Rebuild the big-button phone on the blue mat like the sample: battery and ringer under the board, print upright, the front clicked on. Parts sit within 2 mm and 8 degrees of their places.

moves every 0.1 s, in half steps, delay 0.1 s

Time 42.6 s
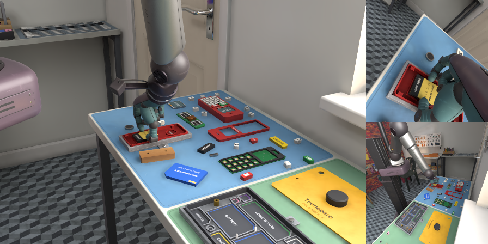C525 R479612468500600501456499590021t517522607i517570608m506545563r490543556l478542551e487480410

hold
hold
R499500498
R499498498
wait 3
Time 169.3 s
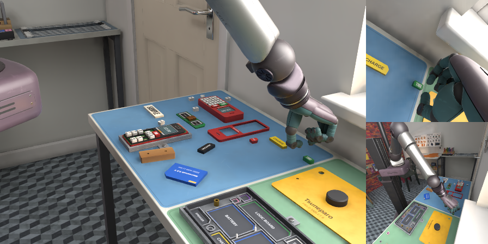C525 R566606440499600500592501539007t518531606i518563608m506543574r490540566l479539560e490485409

R500502500
hold
hold
hold
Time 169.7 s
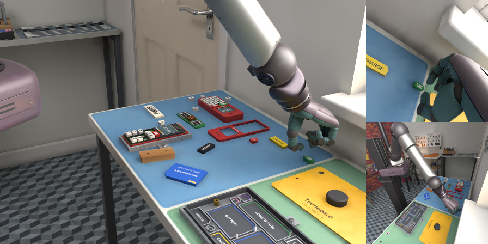C525 R567607441500600500592500539007t518531606i518563608m506543574r490540566l479539560e490486409

R501506502
R505514503
R509522506
R511526507
R511524507
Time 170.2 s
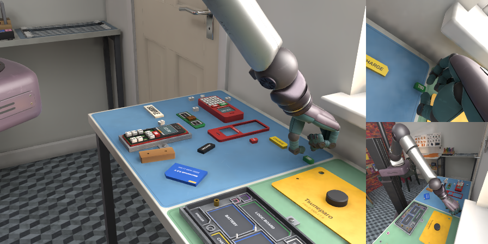C525 R568609441500600500592500539007t518531606i518563608m506543574r490540566l479539560e491488409

R509522506
R507516506
R503512503
R500508502
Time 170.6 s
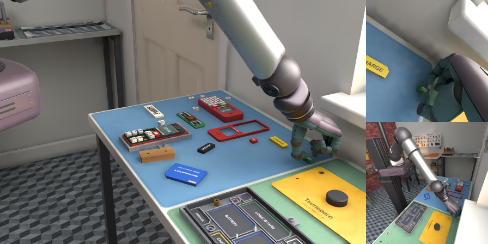C525 R570613442500600500592501539007t518531606i518563608m506543574r490540566l479539560e493492411

R498504500
R498502500
hold
hold
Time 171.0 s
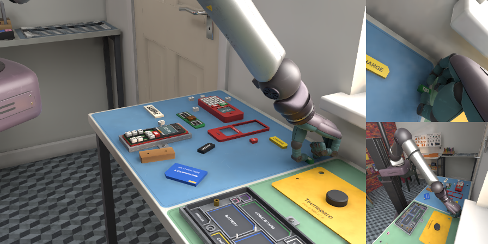C525 R570614442500600500592500539007t518531606i518563608m506543574r490540566l479539560e493493411

Rt500505500i501495500
hold
Ri501495500
Ri500495500
Rt500498499i500498499
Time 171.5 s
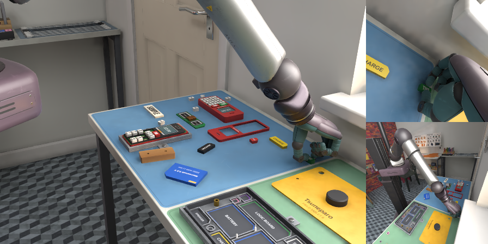C525 R570614442500600500592500539000t518535606i519559608m506543574r490540566l479539560e494493411

Rt500501498i500497498m500500498r500500498l500500498
Rt501503497i501497497m500500497r500500497
Rt501505498i501496498m500500497r500500497l501500497
Rm500500497r500500497
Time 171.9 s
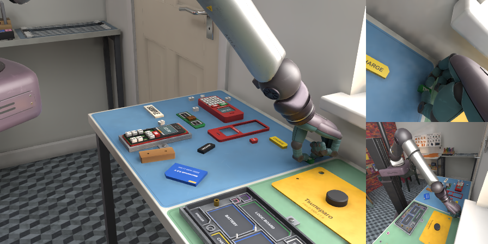C525 R570614442500600500592500539001t518534606i518557608m506543572r490540564l479539558e494493411

Rt500505498m500500497r500500497l501501497
Rm500500497r500500497
Rm500500497r500500497l500500498
Rm500500497r500501497l500500498
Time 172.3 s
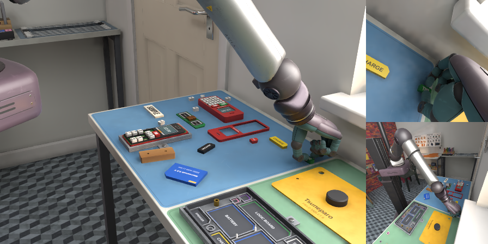C525 R570614442500600500592500539001t518534606i519557608m506543568r490540560l479540555e494493411

R496496499
R495490497m500500497r500501498l500501498
R487476495
R478454489
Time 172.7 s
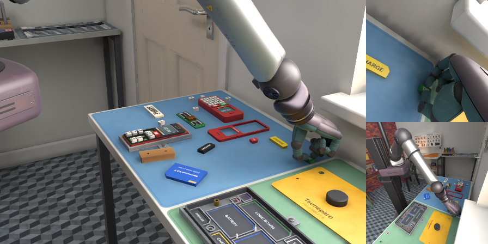C525 R570614442500600500592500539001t518534606i519557608m506543565r490541558l479540553e493493410

R464436487m500501499r499501499l500501499
R447428488
R433438497
R422456510
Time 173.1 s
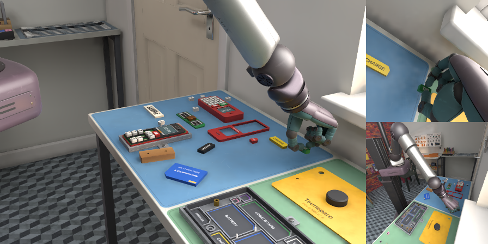C525 R565606441500600500592500539001t518534606i519557608m506544563r490542556l478542551e490485408

R415476521
R413488529
R412494533500494500500e489484458
R414496535500484500500e494494454
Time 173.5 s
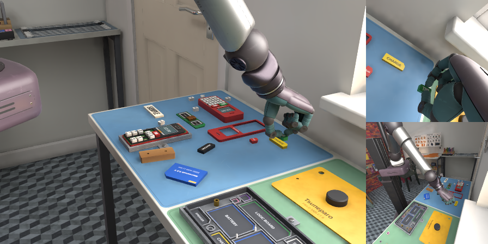C525 R553600443500600500592500539001t518534606i519557608m506544563r490542556l478542551e485477403

R414498535500462500500e498502438
R416498536500434500500e500512428
R418500536502406500500
R423498538502388500500
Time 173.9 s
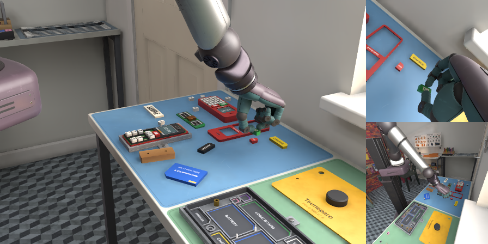C525 R539600449500600499584500554001t518534606i519557608m506544563r490542556l478542551e484476394

R429498541502378500500
R436498545500372500500
R434500544500366500500
R429500541500362500500
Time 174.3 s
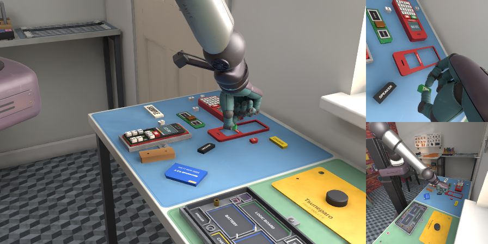C525 R528600457500600500535500594001t518534606i519557608m506544563r490542556l478542551e485481386

R421500539500360502500
R416500536500358502500
R412498535500358502500
R410498532500360500500
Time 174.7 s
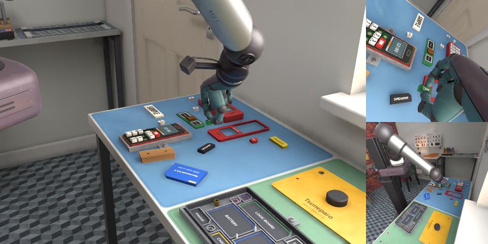C525 R516600463501600500460500592001t518534606i519557608m506544563r490542556l478542551e490488390

R406498532500362500500
R403498529500366500500
R399500526498372501500
R398498525498378501500
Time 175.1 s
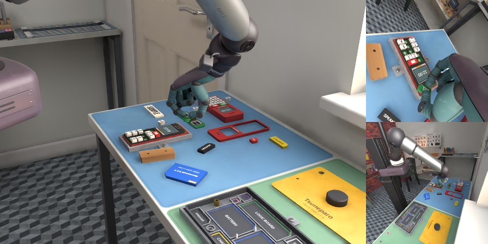C525 R502600469501600501408500538001t518534606i519557608m506544563r490542556l478542551e493492403

R403504520498392501500
R416510517498410500500
R436524510500436500500
R459536507500462500500
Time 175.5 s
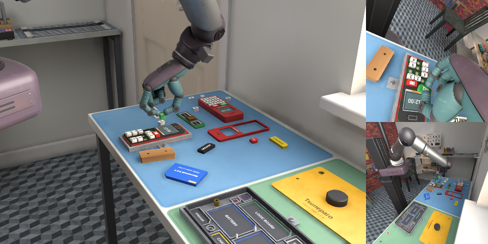C525 R487601473500600500403500477001t518534606i519557608m506544563r490542556l478542551e493493419

R479540503500482500500
R492534500
R496522499
hold
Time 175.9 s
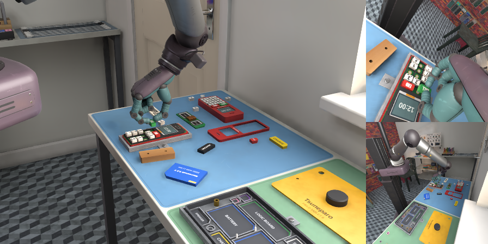C525 R482607474500600500408500460001t518534606i519557608m506544563r490542556l478542551e493496424

R498504500500500500500
hold
hold
hold
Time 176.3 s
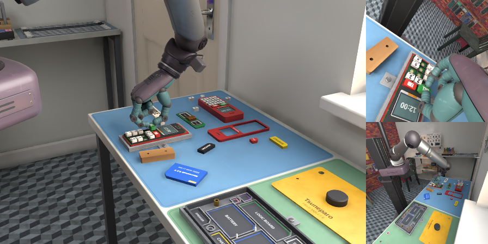C525 R482608474500600500408500460001t518534606i519557608m506544563r490542556l478542551e493497425

R500500498500502500500
R500502498
R500506498500504500500
R499508498
R499508498
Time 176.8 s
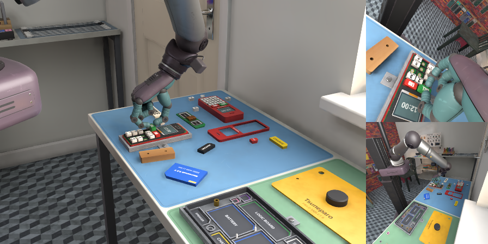C525 R482609474500600500408500461001t518534606i519557608m506544563r490542556l478542551e493498425

R499508498
hold
hold
hold
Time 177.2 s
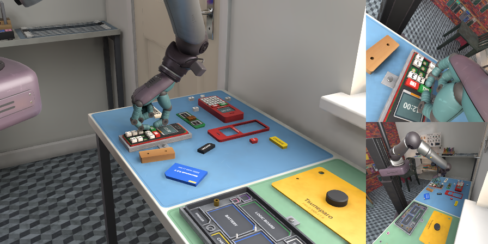C525 R482610474500600500408500462001t518534606i519557608m506544563r490542556l478542551e493499425

hold
Rt500502499i500497499
Rt500499500i500499500
Rt500498500i500502500
hold
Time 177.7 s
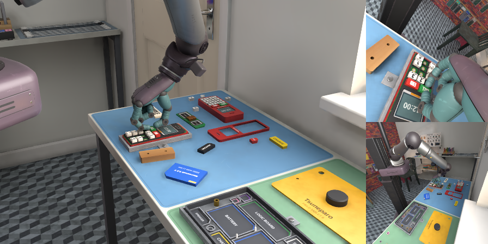C525 R482610474500600500408500462002t518534606i519557608m506544563r490542556l478542551e493499425

Rt500499500i500503500m500500502r500499501l500499501
Rt500501500m500499506r501498503l500500503
R500496500m500500506r500499506l500499503
R500490500m500500506l501497504
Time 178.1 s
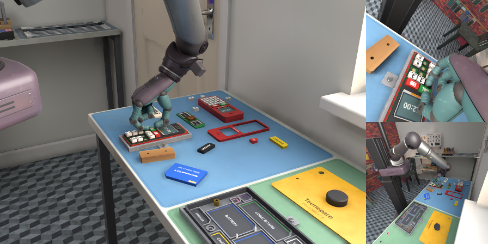C525 R482610474500600500408500462004t518533606i519560608m506543567r490540558l478541553e493499425

R500476500m500500505r500500503l501498504
R500458500m500500504r500500502l501499503
R506448508500508498500t500498501i499502500r500500502
R521448523502520499500r500500502l500500502
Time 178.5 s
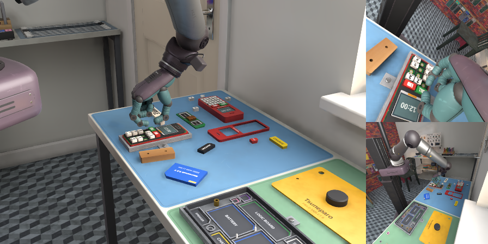C525 R482606474500600500408500462004t518534606i519560608m506544573r490540563l479539557e493497424

R542460551503544495500t500498500m500500501r500500502
R568476579508574494500r500500502
R587488604511602490500
R598496615517624490500
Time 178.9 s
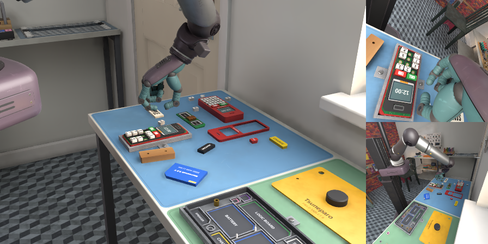C525 R489600483503600502401503487006t518532606i518562608m506544574r490540566l478539559e492494423

R605498623521634490500
R607498624525638491500
R608498626526630494500
R610498626524616493500
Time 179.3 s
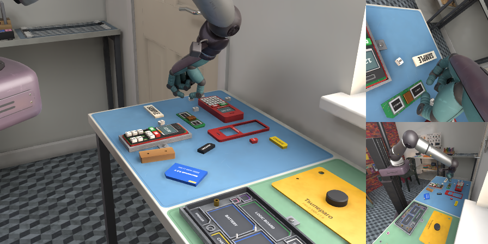C525 R506600502512599506418506557007t518531606i518562608m506544574r490540566l478539559e493497421

R610498626520588494500
R610498626514554495500
R600502618
R587506602504508499500
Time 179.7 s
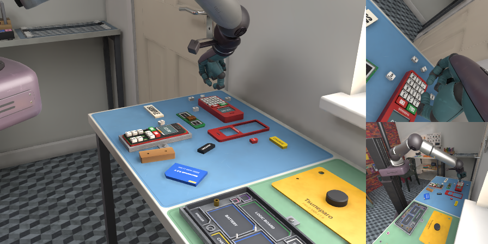C525 R525600522518598509452501588007t518531606i518562608m506544574r490540566l478539559e493501428

R562516576
R537528546
R517534523
R504530507
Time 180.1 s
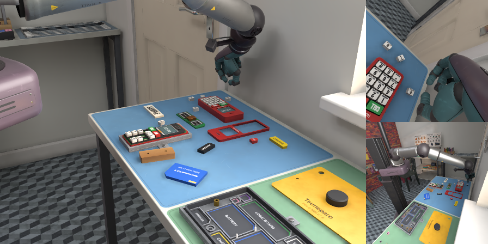C525 R535603534518598509454500589007t518531606i518562608m506544574r490540566l478539559e490517443

R501520502
hold
hold
hold
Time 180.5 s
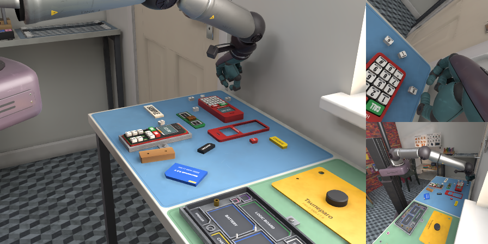C525 R536607535518598510454500589007t518531606i518562608m506544574r490540566l478539559e490521445

hold
R499508498
R497518497
R497528497
R498532500
R498530500
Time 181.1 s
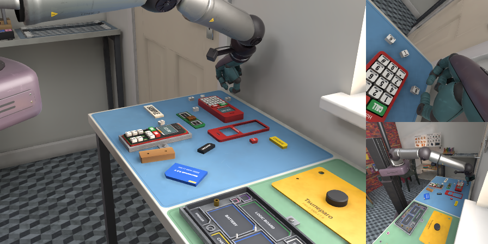C525 R536609535518598510454500589007t518531606i518562608m506544574r490540566l478539559e490523445

R498524500
R499514498
R499508498
hold
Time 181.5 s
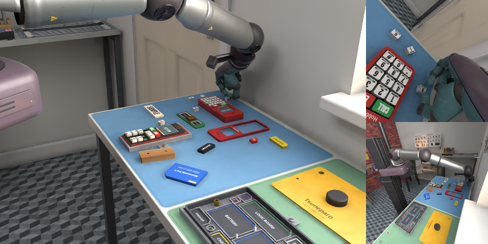C525 R536613535518598510454500589007t518531606i518562608m506544574r490540566l478539559e489527446

hold
hold
Rt500505500i501495500
hold
Ri501495500
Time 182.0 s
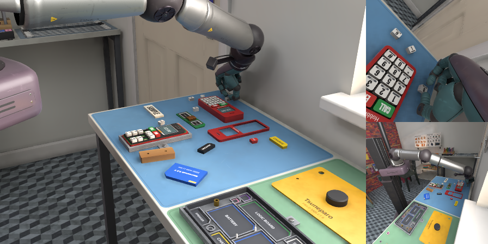C525 R536614535518598510454500589005t518532606i518561608m506544574r490540566l478539559e489527446

Ri501495500
Rt500498500i500498499
R499500498t500501498i500497497m500500498r500500498l501501499
Rt500503497i500497497m500500497r500500497l501500497
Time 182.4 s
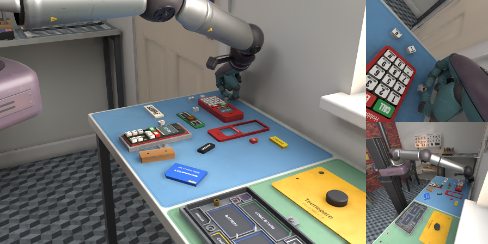C525 R536614535518598510454500589001t518534607i519556609m506544574r490540566l478539559e489527446

Rm500500497r500500497l501500497
Rt501505498i501495499m500500497r500500497
Ri501495498m500500497r500500497l501500498
Rm500500497r500500497l500500498
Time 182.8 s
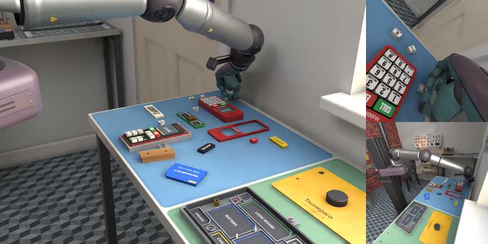C525 R536614535518598510454500589001t518534606i519557608m507544571r490540562l479539556e489528446

Rm500500497r500500497l500500498
Rm500500497r500501497l500500498
hold
Rm500500497r500501498l500501498
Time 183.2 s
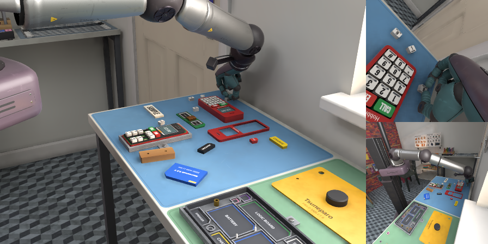C525 R536614535518598510454500589001t518534606i519556608m507544566r490541558l479539553e489527446

R498494500
R498484500
R497464497m500501498r499501499l500501499
R495444495
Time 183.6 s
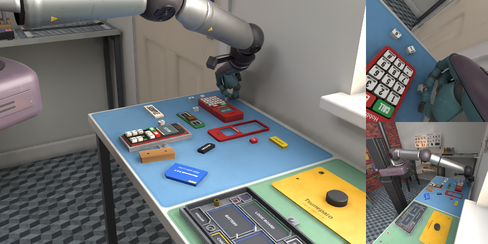C525 R536613535518598510454500589001t518534606i519556608m507544564r490541557l479540552e489527446

R482432479
R465432463r500501499l500501500
R439446434
R419464409
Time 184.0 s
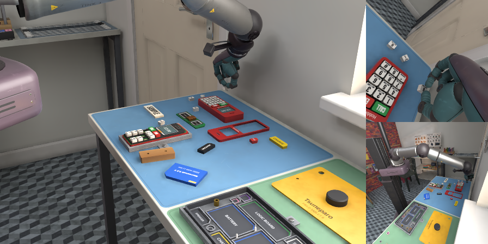C525 R533603532518598510454500589001t518534606i519556608m507545562r490542556l478542551e491516442

R401482388500494500500
R391492378498482501500
R387498375495456503500
R387500375492428506500
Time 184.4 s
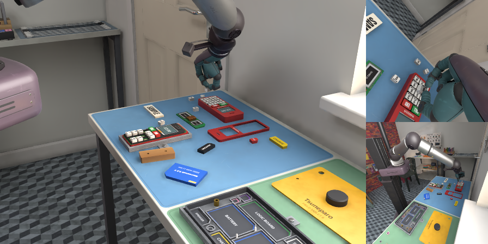C525 R518600515518598510450500586001t518534606i519556608m507545562r490543556l478542551e493499425

R387500375492404506500
R389500376494388507500
R390500374497380505500
R392500374499376506500
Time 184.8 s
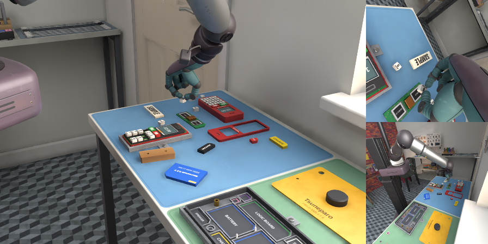C525 R500600496510598514414501551001t518534606i519556608m507545562r490543556l478542551e494496413

R392500374501378504500
R395502379503386503500
R406508392506404501500
R420516410506426501500
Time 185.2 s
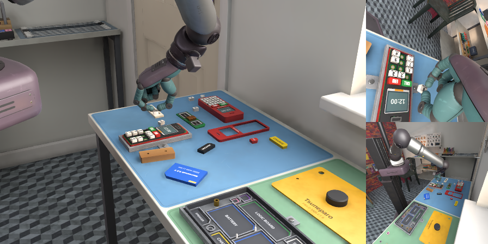C525 R482600477498598518401500489001t518534606i519556608m507545562r490543556l478542551e494494408

R445530438504452501500
R469540464501472502500
R485538484
R493528494
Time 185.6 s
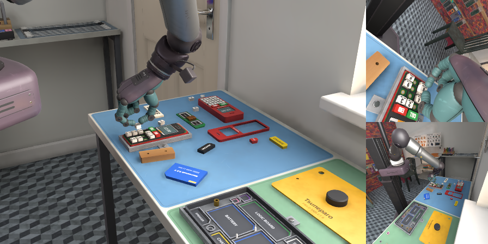C525 R473605467492598520407500462001t518534606i519556608m507545562r490543556l478542551e494494407

hold
R498506500
hold
hold
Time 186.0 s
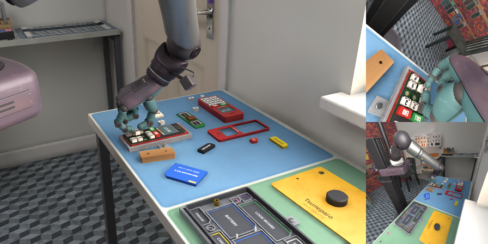C525 R473608467492598519408500461001t518534606i519556608m507545562r490543556l478542551e495496408

hold
R499502498
R499504498
R499508498
R498510500
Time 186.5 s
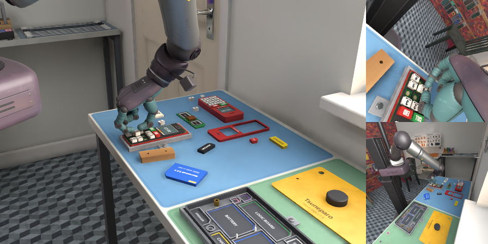C525 R473608467492598519408500461001t518534606i519556608m507545562r490543556l478542551e495497408

R498510500
R500508500
hold
hold
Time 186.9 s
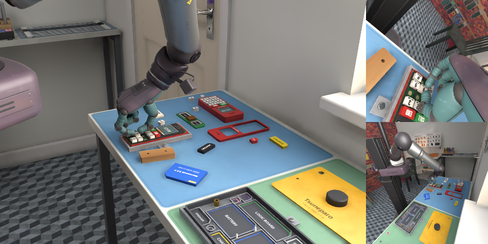C525 R473610467492598519408500461001t518534606i519556608m507545562r490543556l478542551e495498408

hold
Rt500504498i500497499
Rt500501499i500499499
Rt500499500i500501500
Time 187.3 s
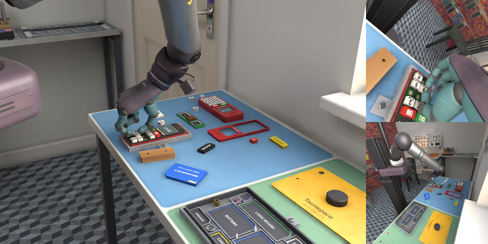C525 R473610467492598519408500461001t518534606i518556608m507545562r490543556l478542551e495498408

Rt500497500i500503500
hold
Rt500500501i500503500m500499505r500498503l500500502
Rt500501500m500499506r500498506l501498505
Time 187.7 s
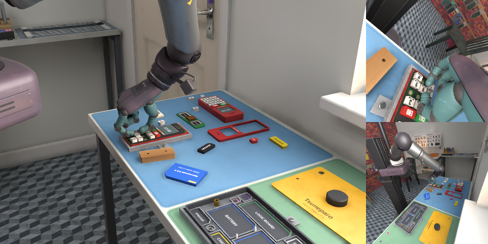C525 R473610467492598519408500461005t518532606i518559608m507545562r490542556l478542551e495498408

R498494500m500500507r500498506l500499503
R498486500m500500506r500500502l501498505
R498468500m500500505r500500502
R500452500500504500500t500499500i499502500m500500504r500500502
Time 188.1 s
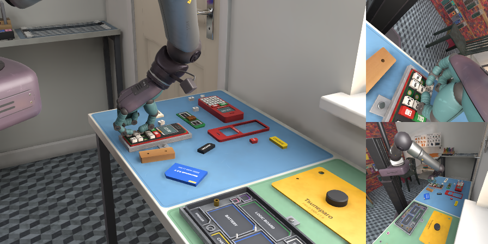C525 R473609467492598519408500461005t518533606i518560608m507544571r490540562l478539557e495498408

R504448507498516501500l500500502
R510454519495532505500r500500502
R520470538492558508500r500500502
R530484554489582512500r500500502
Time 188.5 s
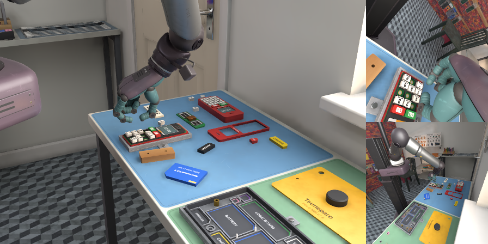C525 R474601469492598518404498471006t518532606i518562608m507544574r490540564l478539559e494493406

R538492566488604516500
R541496571488616518500
R543498572488624518500
R543498572486628515500
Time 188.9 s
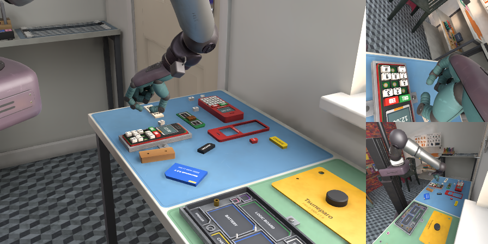C525 R480600479494599515404490526007t518532606i518562608m507544574r490540566l478539559e494494403

R542498574486632515500
R542498574487634513500
R544498574487636511500
R543500572488636509500
